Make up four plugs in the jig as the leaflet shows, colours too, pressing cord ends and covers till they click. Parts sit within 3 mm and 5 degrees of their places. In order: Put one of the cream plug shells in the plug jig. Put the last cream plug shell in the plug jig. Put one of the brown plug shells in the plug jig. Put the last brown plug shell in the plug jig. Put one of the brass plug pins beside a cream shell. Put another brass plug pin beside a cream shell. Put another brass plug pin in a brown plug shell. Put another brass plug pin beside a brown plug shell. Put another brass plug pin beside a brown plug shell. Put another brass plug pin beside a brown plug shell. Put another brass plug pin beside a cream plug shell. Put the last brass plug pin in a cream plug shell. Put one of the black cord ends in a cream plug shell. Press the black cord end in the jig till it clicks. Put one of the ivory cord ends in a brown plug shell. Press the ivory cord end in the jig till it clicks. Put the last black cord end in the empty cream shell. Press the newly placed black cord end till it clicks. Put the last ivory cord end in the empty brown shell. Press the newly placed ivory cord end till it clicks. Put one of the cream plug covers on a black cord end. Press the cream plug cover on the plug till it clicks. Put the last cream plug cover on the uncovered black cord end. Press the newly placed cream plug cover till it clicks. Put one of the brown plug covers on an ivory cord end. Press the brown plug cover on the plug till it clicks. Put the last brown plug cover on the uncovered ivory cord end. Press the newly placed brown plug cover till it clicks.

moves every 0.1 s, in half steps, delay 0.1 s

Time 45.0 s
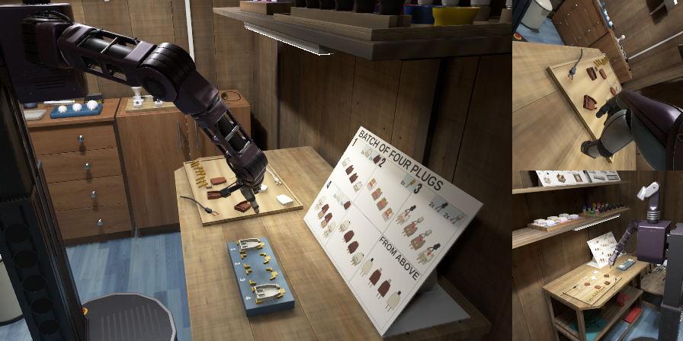C525 R496628470526595515461496592029t512511605i512568605m505537562r492534556l482533550e458533432

Re454532522
Re454532522
Re454532522
Re454532522
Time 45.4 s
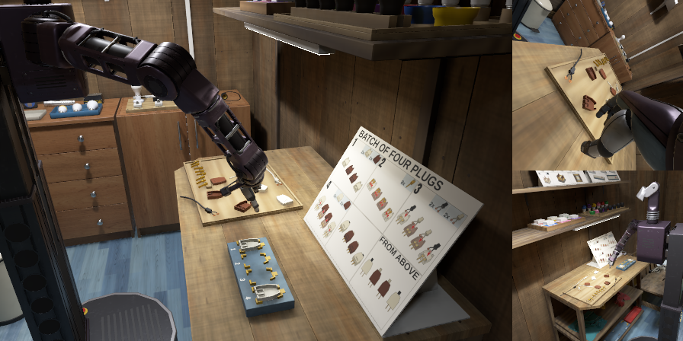C525 R496628470526595515461496592029t513511605i512568605m505537562r492534556l482533550e458533432

Re454532522
Re454532522
Re454532522
R498498501
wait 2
R497498505501502502500
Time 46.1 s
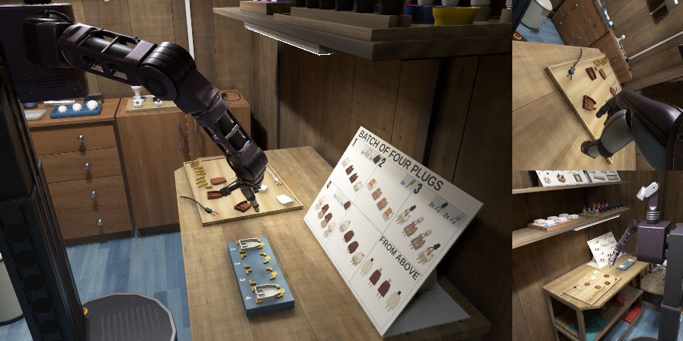C525 R496627470526595515461496592029t513511605i512568605m505537562r492534556l482533550e458533432

R495496512503508505500
R494492522509514510500
R494486531514522515500
R492482539520530522500
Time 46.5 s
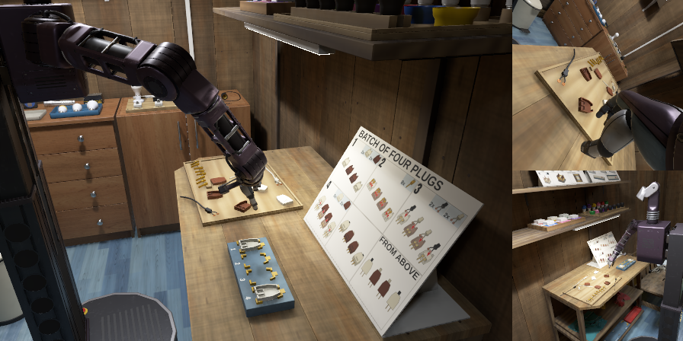C525 R495627473522596517468490594029t512511605i512568605m505537562r492534556l482533550e458533432

R492476548524536527500
R492470556530542534500e499504498
R494462564535548540500e500504500
R497454567539550547500
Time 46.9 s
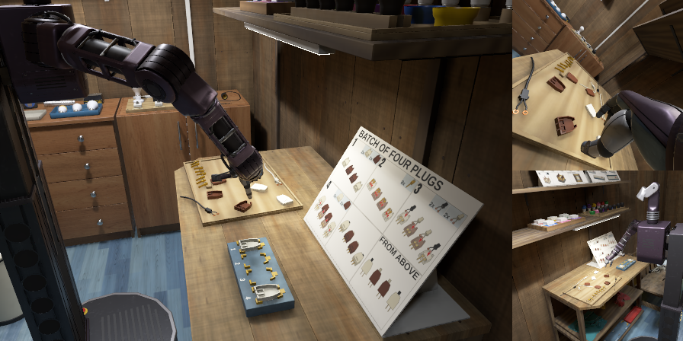C525 R493620486506594533504466594029t512511605i512568605m505537562r492534556l482533550e458534431

R499446568544554557500
R505440567548558564500e494508493
R512434561553560569500e494508493
R519428555557560576500e494508493
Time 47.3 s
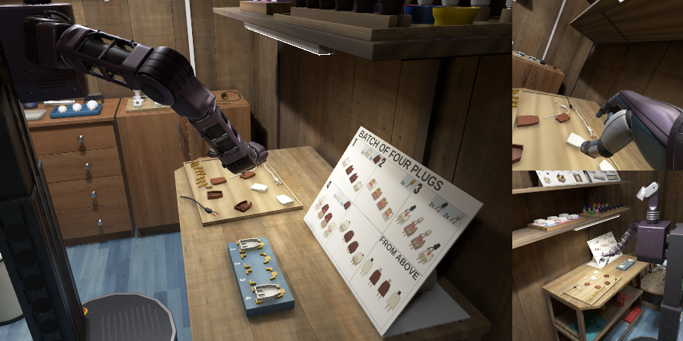C525 R494609499489580559551453572029t512511605i512568605m505537562r492534556l482533550e457535430

R525424547563560583500e494508491
R531426537567558588500e496508491
R536430528572558593500e496508491
R541434516575558596500e494508491
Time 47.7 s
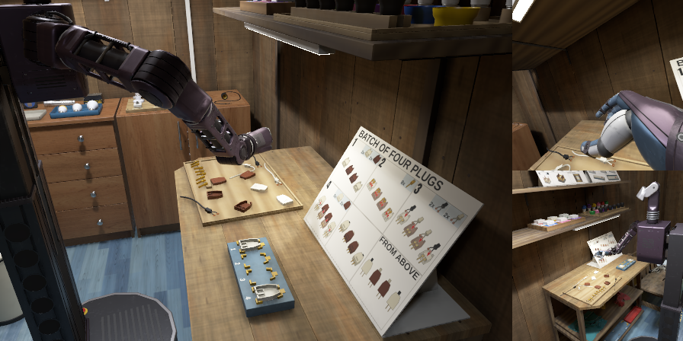C525 R499593509486535592595478523029t513511605i512568605m505537562r492534556l482533550e456536429

R542444501578556599500e491506490
R537460492580554601500e493506489
R531474486582552600500e494508491
R526488481585552602500e493506489
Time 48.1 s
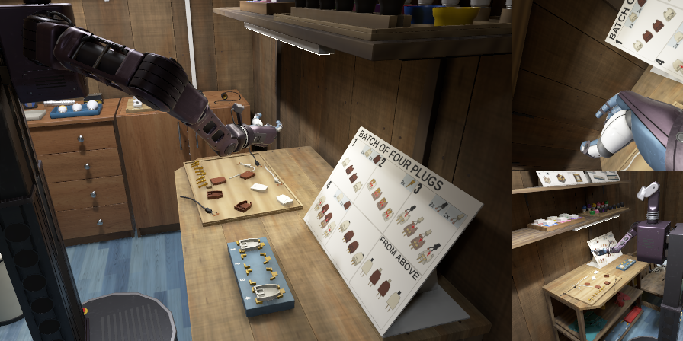C525 R509581509520480596588546491029t513511605i512568605m505537562r492534556l482533550e455537427

R515500479584550600500e493504489
R501516481582550600500
R488524485580548599500
R473530491575546596500
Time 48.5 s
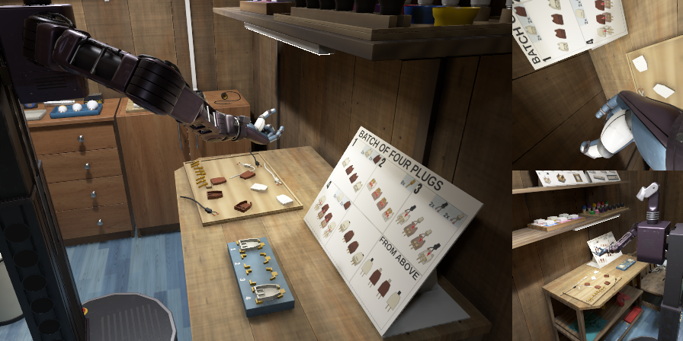C525 R513582503572465560534593513029t513511605i512568605m505537562r492534556l482533550e453538425

R460534496573546595500
R447534504568544592500
R435532511561542589500
R427524515554540585500
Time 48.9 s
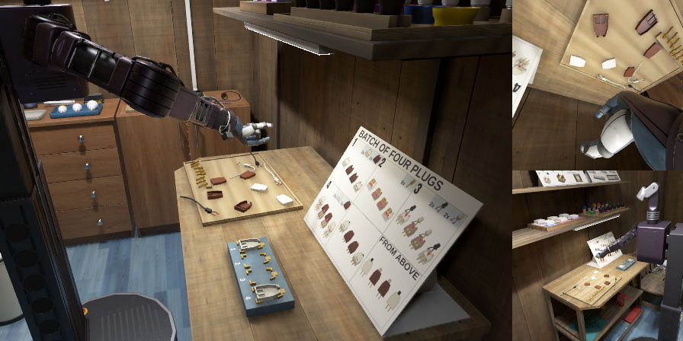C525 R505590501597504522484580557029t513511605i512568605m505537562r492534556l482533550e452539423

R422518519549538582500
R418512520543536578500
R419506521536532573500
R421500521531528568500
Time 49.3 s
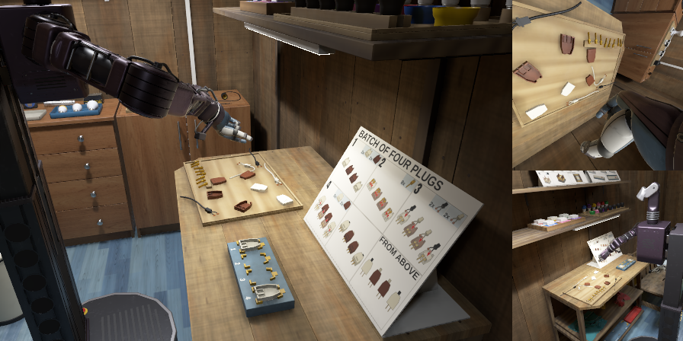C525 R489595504584554506468540586029t513511605i512568605m505537562r492534556l482533550e451539421

R427494519524524560500e492504492
R432492518520522553500
R438490514517518547500
R447490512513514540500
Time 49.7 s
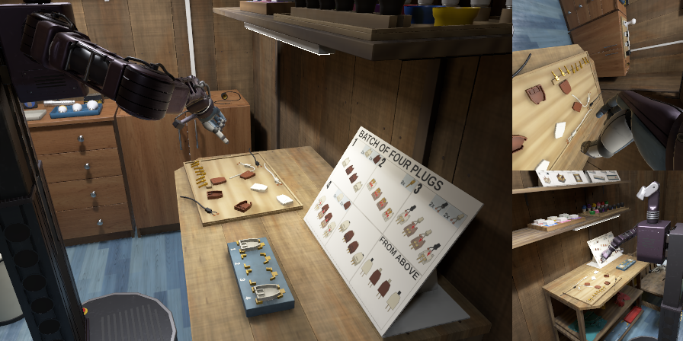C525 R473595508556583506473512596029t513511605i512568605m505537562r492534556l482533550e450540420

R459490511510512530500
R469492508506508521500
R481494505504504514500
R491496504502502508500
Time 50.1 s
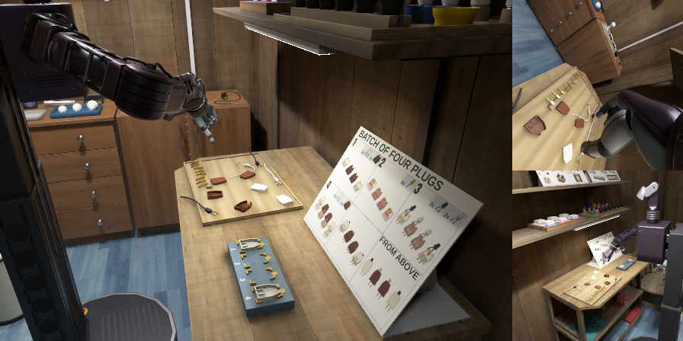C525 R465593509538592507479501598029t513511605i512568605m505537562r492534556l482533550e449540419

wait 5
R498500501
hold
hold
R499500502
R499504502e499506498
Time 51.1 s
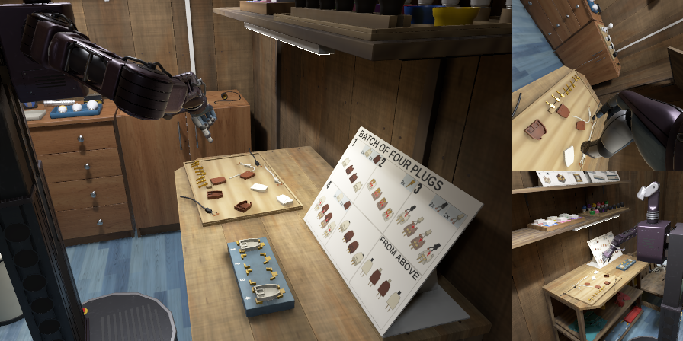C525 R464593510536593508479500598029t513511605i512568605m505537562r492534556l482533550e449539419

R499514502e499516498
R498524501e499526498
R498536501e499536498
R498546501e498546499
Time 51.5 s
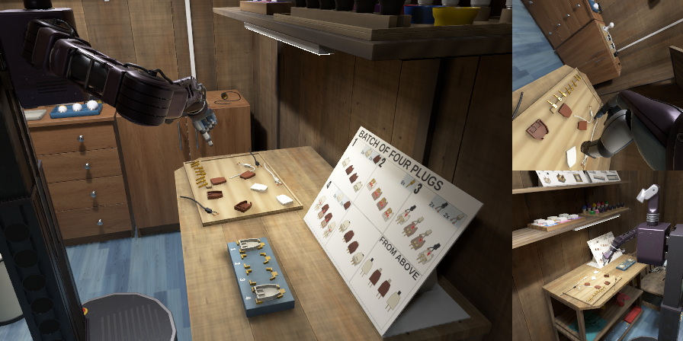C525 R464598509536593508479500598029t513511605i512568605m505537562r492534556l482533550e449544419

R499556502e498552501
R499554502e498550501
R499548502e500546500
R498542501e499544498
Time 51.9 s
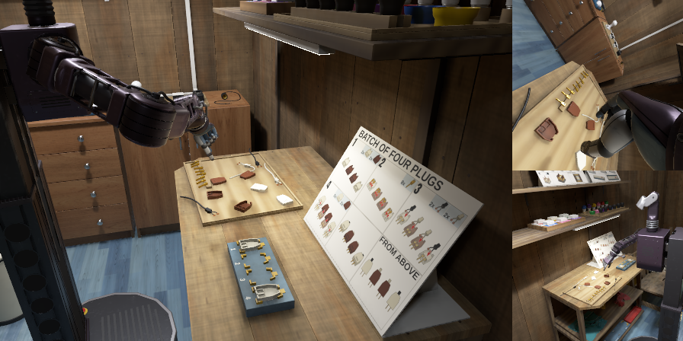C525 R464608510536593508479500598029t513511605i512568605m505537562r492534556l482533550e449553419

R498546501e499546498
R498546501e499546498
R499548502e500548500
R499546502e499546498
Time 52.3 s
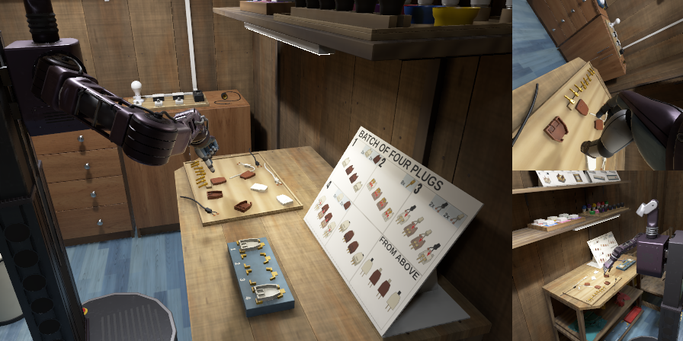C525 R464618510536593508479500598029t513511605i512568605m505537562r492534556l482533550e449562419

R499546502e499546498
R498546501e499546498
R498546501e499546498
R498546501e499546498
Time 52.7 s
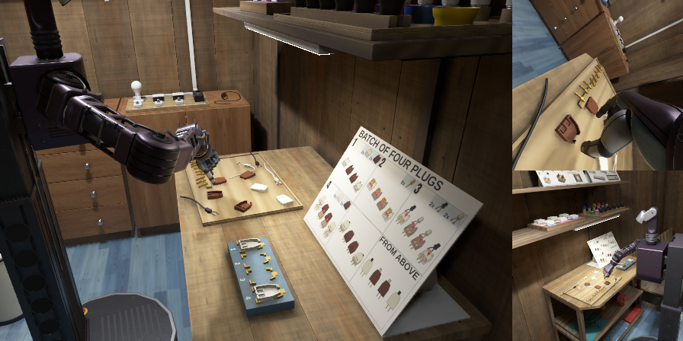C525 R464628510536593508479500598029t513511605i512568605m505537562r492534556l482533550e449572419

R499540502e499546498
R499530502e499538498
R498518501e499524498
hold
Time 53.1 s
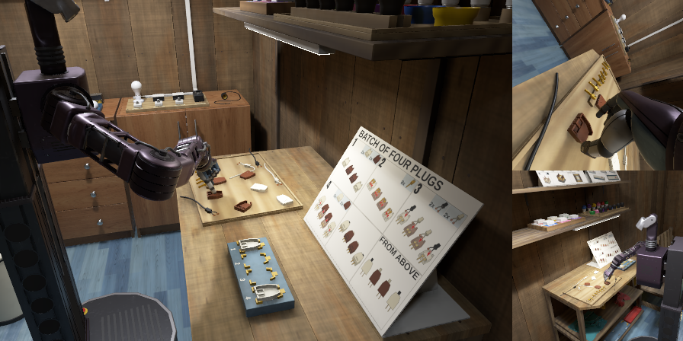C525 R464635510536593508479500598029t513511605i512568605m505537562r492534556l482533550e449581419

hold
R499500502
hold
hold
R498510501
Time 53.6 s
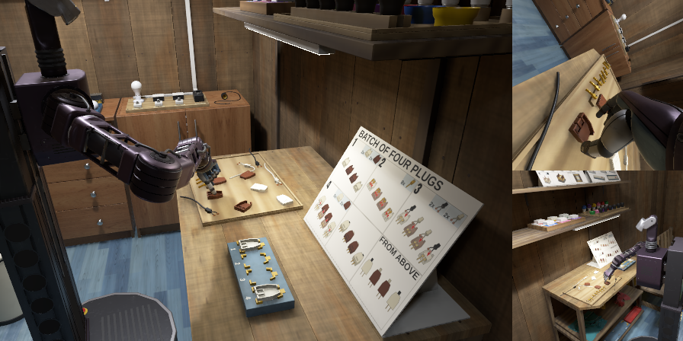C525 R464636510536593508479500598029t513511605i512568605m505537562r492534556l482533550e449582419

R498518501
R499522502499500498500
R499522502
R498518501
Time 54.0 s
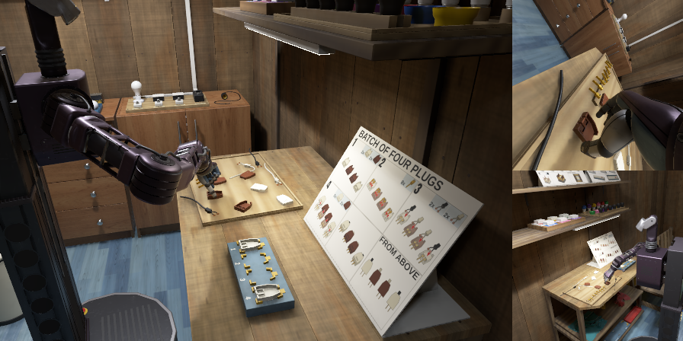C525 R464639510537593508479500598029t513511605i512568605m505537562r492534556l482533550e449584420

R500512500
hold
hold
Rt500505500i500495500
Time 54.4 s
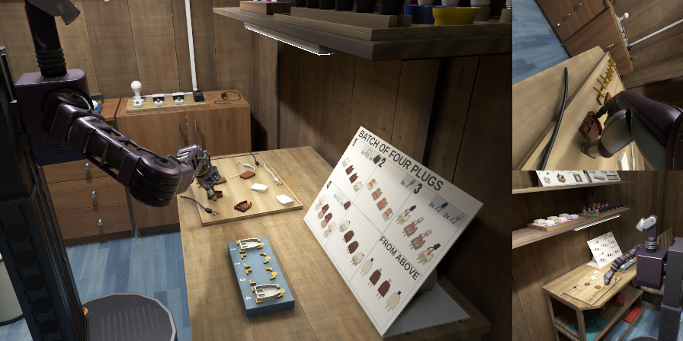C525 R464641510537593508479500598029t512511605i512568605m505537562r492534556l482533550e449585420

hold
hold
Rt501505500i501494500
Rt501505500
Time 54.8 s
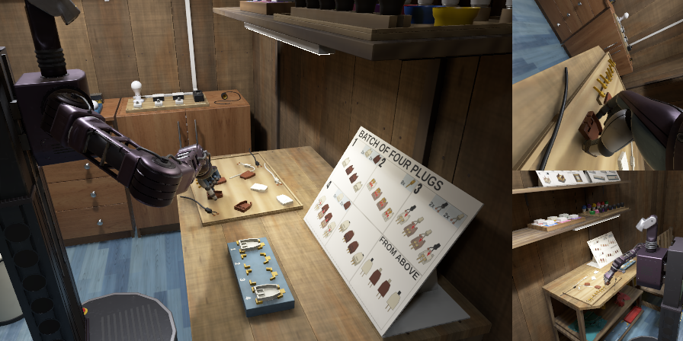C525 R464641510537593508479500598025t512514605i512565605m505537562r492534556l482533550e449585420

Rt501505500i501494500
Rt501505500i500494500
Rt501503499i501497499
Rt501506499i501493499m500500498r500500498l500500499
Rm500500497l500500498
R498502501t501507499i501493499r500500497
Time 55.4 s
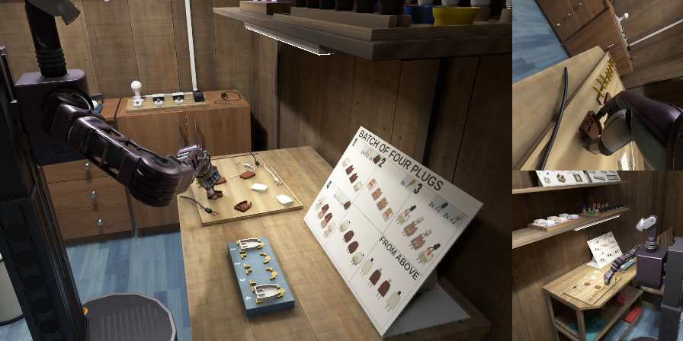C525 R464641510537592508479500598020t512517605i512562605m505537561r492534555l482533549e449585420

R498498501i501492499m500500497l501500498
R498490501
R500476500t501505499i501494499m500500497r500500498l500500498
R498468501
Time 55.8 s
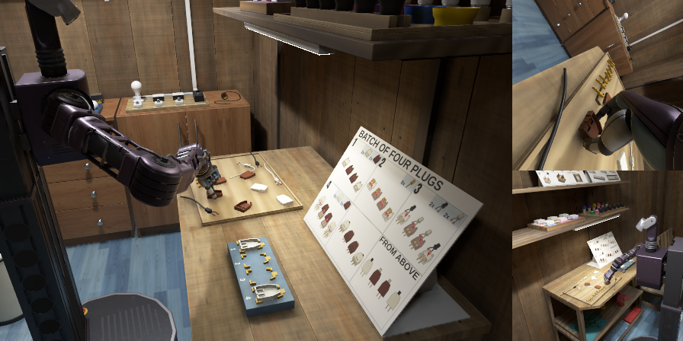C525 R464640510537593508479500598020t512517605i513561606m505537558r492534552l483533547e449585420

R499476502m500500499r499501499l500501499
Rt500506499i500495499
hold
hold
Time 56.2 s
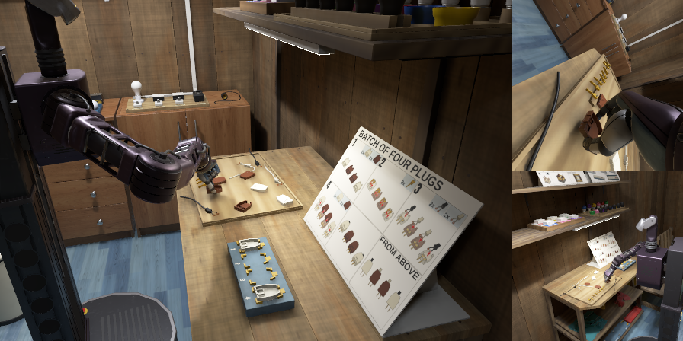C525 R464636510537593508479500598020t512517604i513561605m505537556r491534551l482534546e449583419

R500482500
R503464495
R517458479
R532464463501500498500
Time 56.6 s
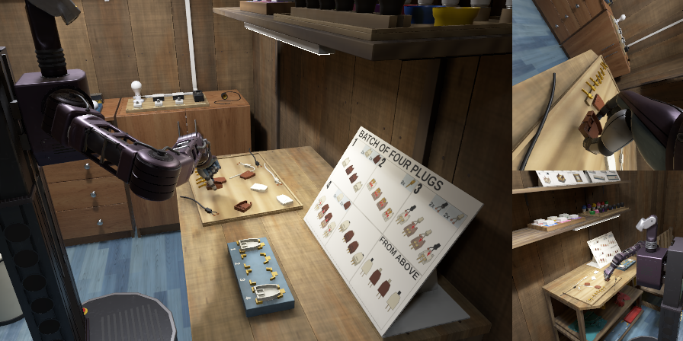C525 R465631509537593508479500598020t512517604i512561605m505537556r491535551l482534546e449581418

R541478452501498496500
R540490454
R525498471
R508500492
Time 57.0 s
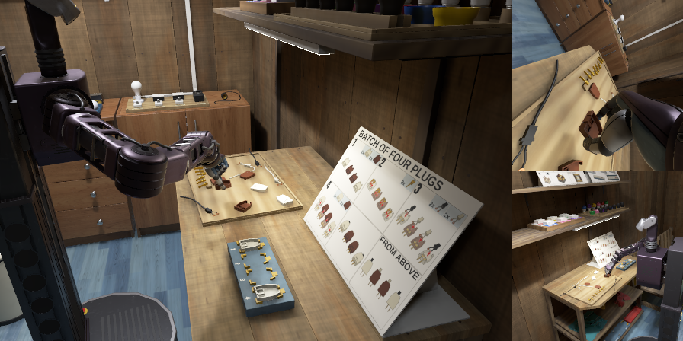C525 R473627499539592509478500598020t512517604i512561605m505537556r491535551l482534546e445575412

R500500500
hold
hold
B497497500
B488489500
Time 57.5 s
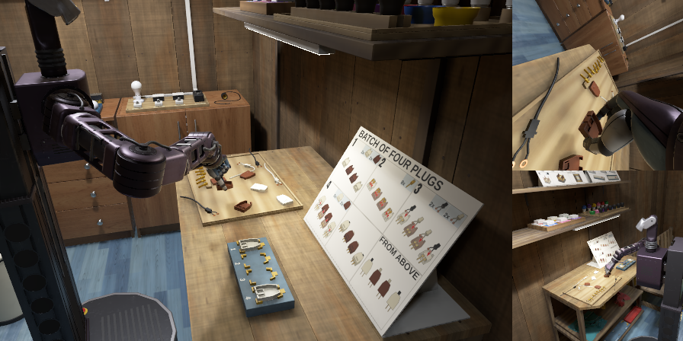C525 R473627499539592508478500598020t512517604i512561605m505537556r491535551l482534546e445575411

B477479499
B467470498
B461465498
B460464499
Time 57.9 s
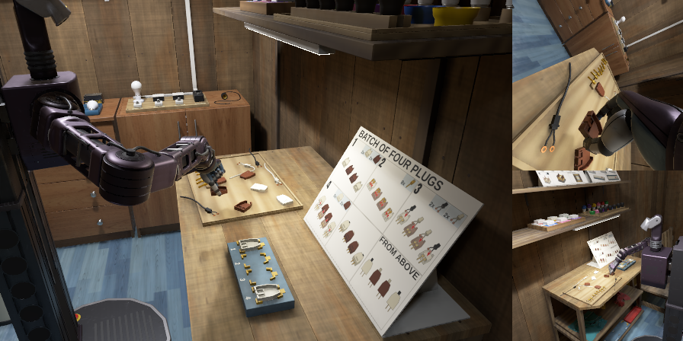C525 R467627485539592508479500598020t512517604i512561605m505537556r491535551l482534546e436575394

B465468499
B473476499
R502502508500500500500 B485487499
hold
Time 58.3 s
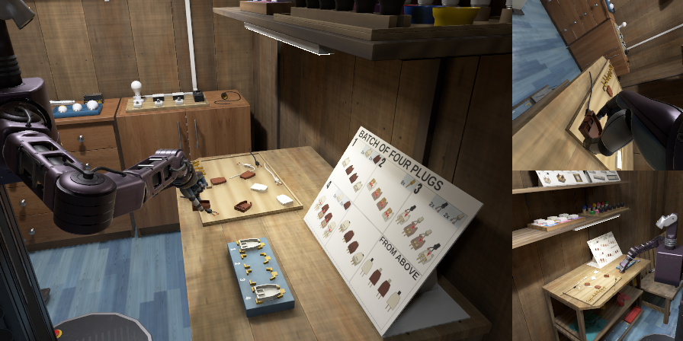C525 R459627469539592508479500598020t512517604i512561605m505537556r491535551l482534546e430575382

hold
hold
hold
R497498497
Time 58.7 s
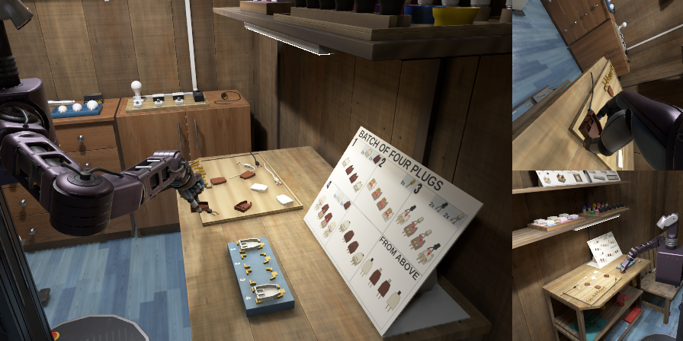C525 R459628469539592508479500598020t512517604i512561605m505537556r491535551l482534546e430575380

hold
hold
R512500484
R530500463501500498500
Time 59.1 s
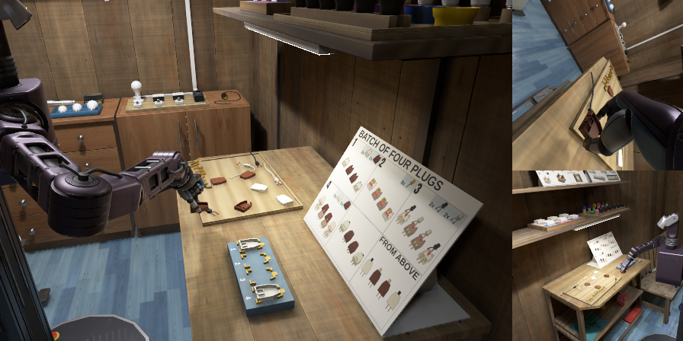C525 R459627468539592508479500598020t512517604i512561605m505537556r491535551l482534546e430575380

R550498439501498496500
R564498423500498494500
R576500412500498494500
R579500407500498494500t499505499m500500501
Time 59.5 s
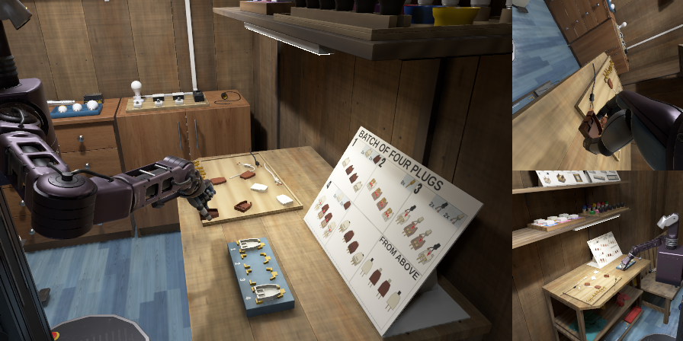C525 R469627456541591509478500598020t512517604i512561605m505537556r491535551l482534546e425573375

R579500407500498494500
R575500410500498494500
R569500418500498494500
R560502428500498494500
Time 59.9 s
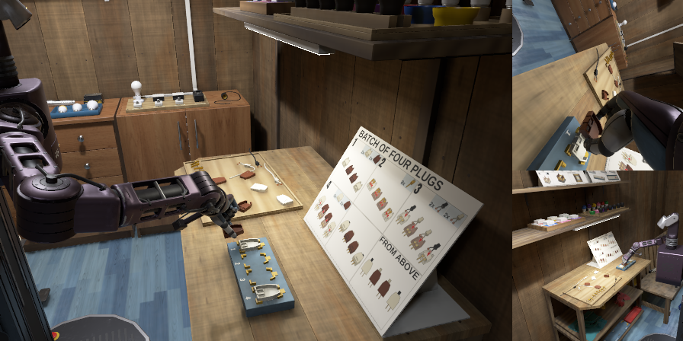C525 R485628437544589511477500597020t511517604i512561605m505537557r491535551l482534546e422572373

R546512446500498494500
R532524463
R517530479
R505530495
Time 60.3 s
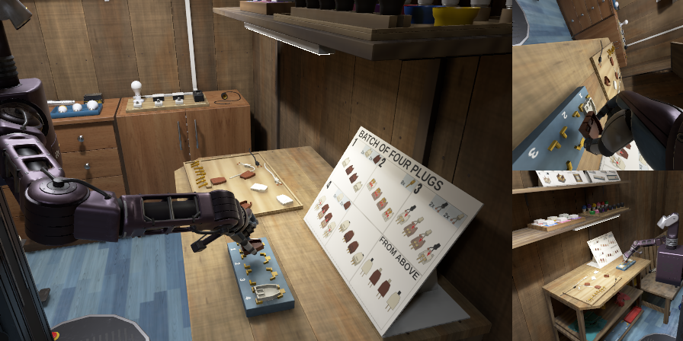C525 R496630425547587513475499597020t511517604i512561605m505537557r491535551l482534546e424575375

R498518501
hold
Rt502506499
hold
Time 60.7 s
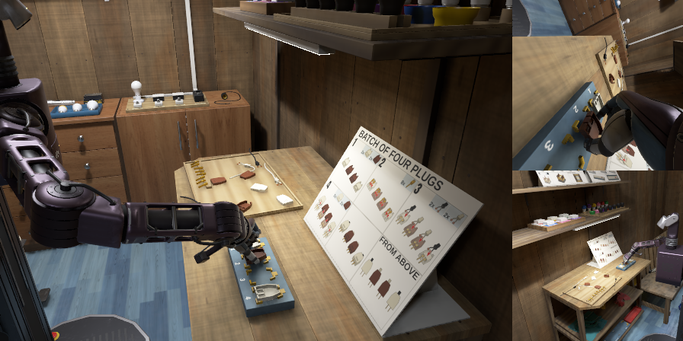C525 R497634424547587512476500597020t511517604i512561605m505537557r491535551l482534546e424576375

hold
hold
Rt500505499i501494499
hold
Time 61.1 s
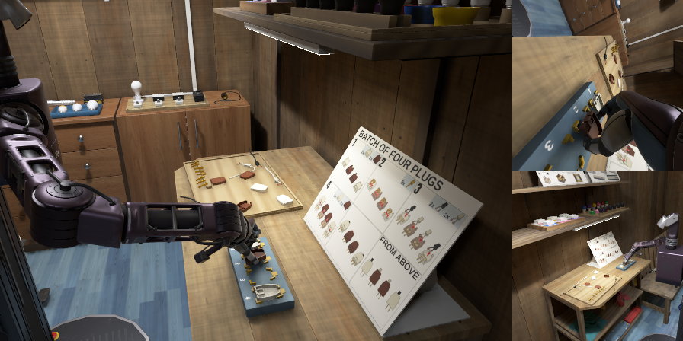C525 R497634424547587512476500597020t512517604i512562605m505537557r491535551l482534546e424576375

hold
R500500506502498499500
R501500510502496499500
R500504508e508498506
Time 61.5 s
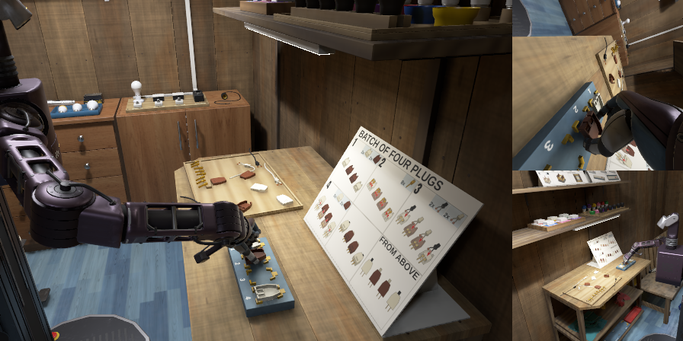C525 R497634424547587513475499597020t512516604i513561605m505537557r491535551l482534546e425576376

R499508504
R498508501
R496508501
R496504501501500502500
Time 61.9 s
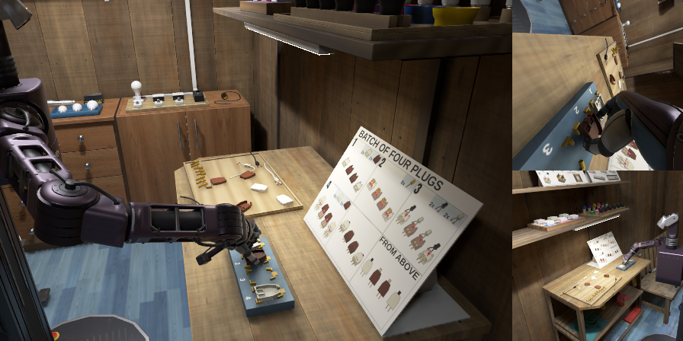C525 R497636425547587514474499597020t512516604i513561605m505537557r491535551l482534546e426576376

R496502501499500504500
R499500502497500511500
R501502504494500518500
R503502503496500516500
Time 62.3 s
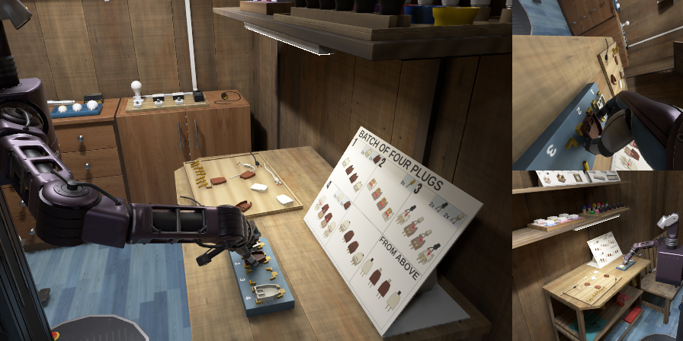C525 R497637425542590513474499597020t512516604i513561605m505537557r491535551l482534546e428577379

hold
R500498500499500502500
hold
hold
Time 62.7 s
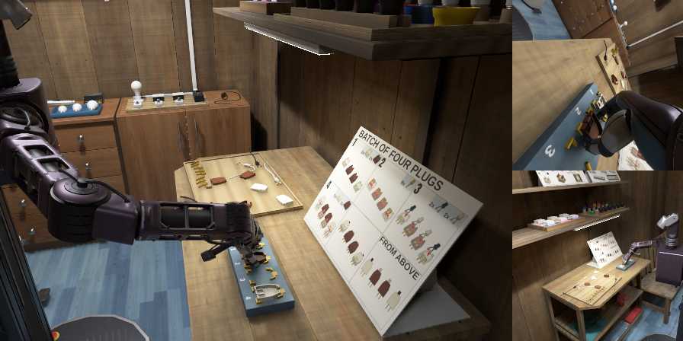C525 R497637425537592511474499597020t512516604i513561605m505537557r491535551l482534546e429577380

hold
Rt500503500i500497500
Rt501500500i500500501
Rt500498500i500502500
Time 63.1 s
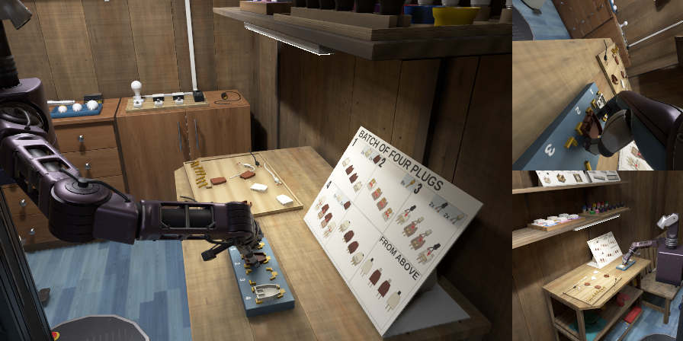C525 R497637425537592511474499597021t512516604i513562606m505537557r491535551l482534546e429577380

Rt500496500i500504500
hold
Rm500500501r500500501l500500501
Rm500500503r500500502l500499502
Rm500500504r500499503
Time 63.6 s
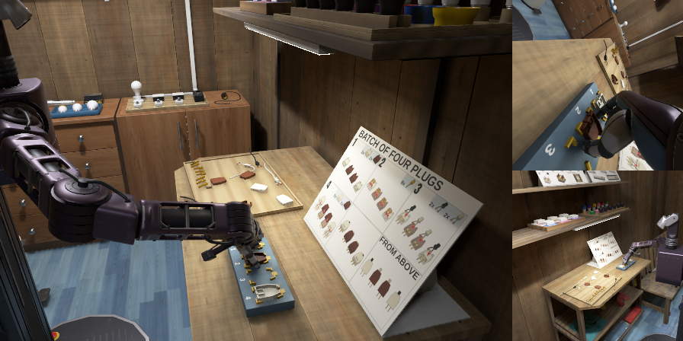C525 R497637425537592511474499597026t512513604i513566606m505537558r491535551l482534546e429577380

R499496502l500499502
R499492502i500501499m500500502r500500502
R499484502l501500501
R498474501i500501500r500500501l501500501
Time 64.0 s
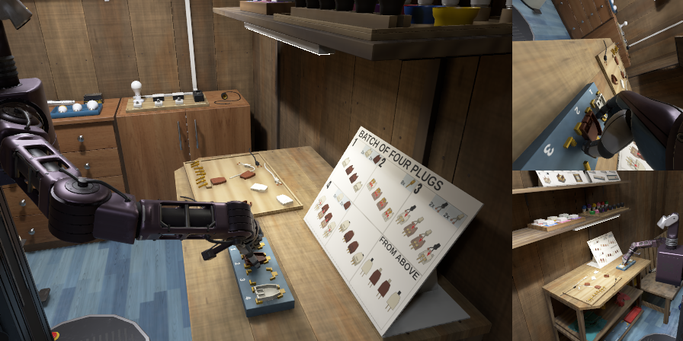C525 R497637425537592511474499597027t512512604i513566605m505537562r491534554l482533549e429577380

R498476501r500500501
R498486501l500500501
hold
R499498502
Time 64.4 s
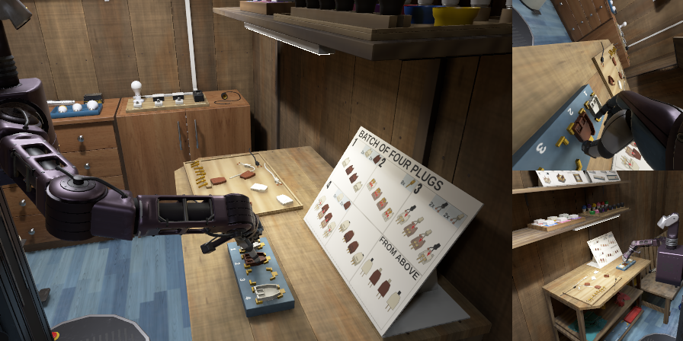C525 R497633425537592511474499597027t512512604i512567605m505537562r491534555l482533550e428576379

Rt501500500
R497496505t501498500i500501500
R496480516500496500500
R495464535502490499500
R489470575501476498500
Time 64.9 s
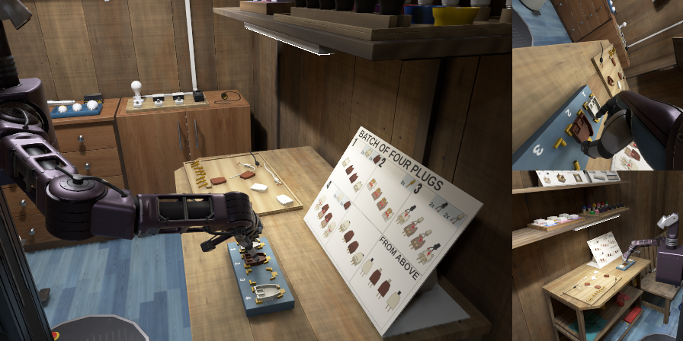C525 R497631426537592511473499596029t513511604i512568605m505537562r491534555l482533550e429575379

R484486612501466498500
R482498635503458497500e547512562
R481500639505458495500e550512572
R479498640505458495500e548512580
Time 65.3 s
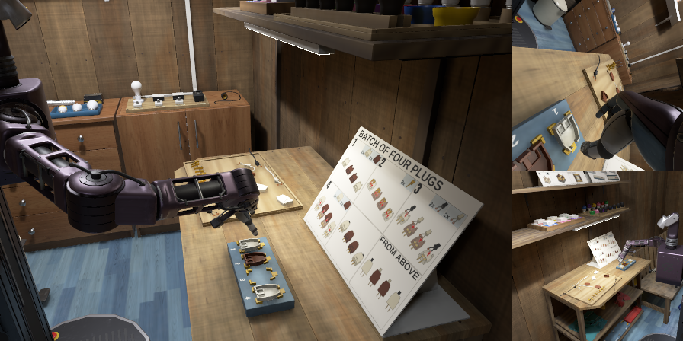C525 R494628447535591521453498588029t513510604i512568605m505537562r491534555l482533550e435576387

R479498640504458493500e546512589
R480500629504462491500
R483502616506466490500
R485516591504472493500
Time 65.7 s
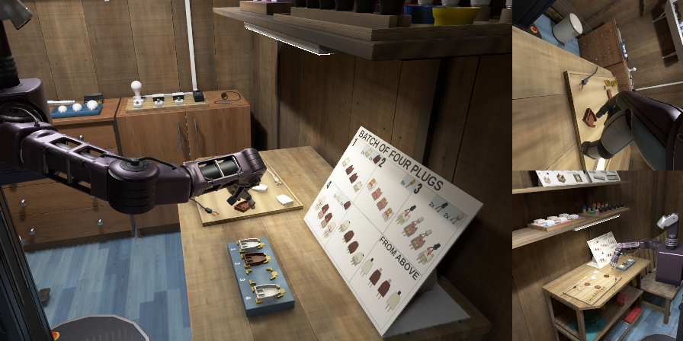C525 R490628475531589533429498570029t513510604i512568605m505537562r491534555l482533550e445579405

R489530567505480495500
R493538537503490495500
R495536514
R497520503
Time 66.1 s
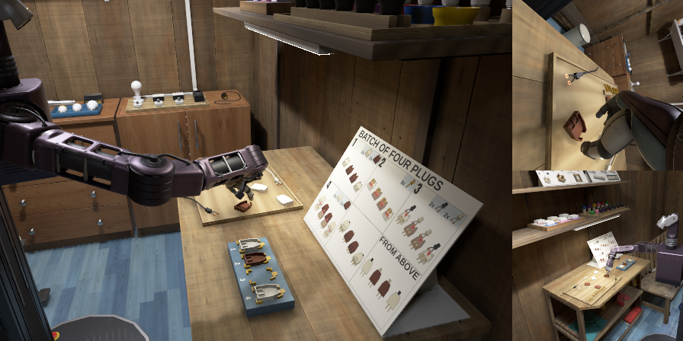C525 R488634490529587541419500559029t513510604i512568605m505537562r491534555l482533550e447585418

R498506501500500500500
hold
hold
hold
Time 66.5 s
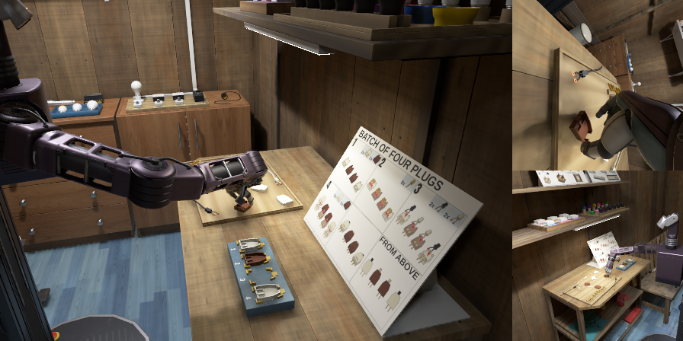C525 R488636490529587541419500559029t513510604i512568605m505537562r491534555l482533550e447585419

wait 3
R498508501
R496516501
R497520503
R499518502
R498516501
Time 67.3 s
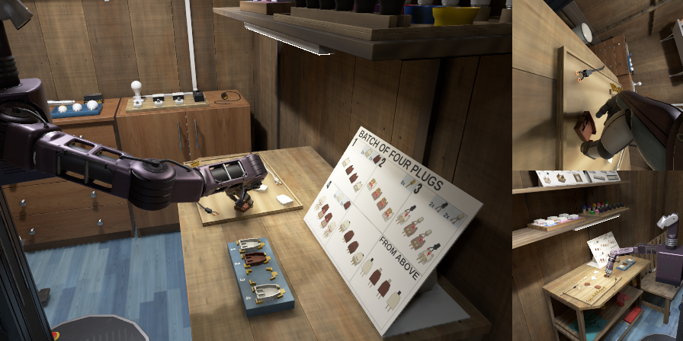C525 R488639491529587541419500558029t513510604i512568605m505537562r491534555l482533550e447587420

R498510501
R498504501
hold
hold
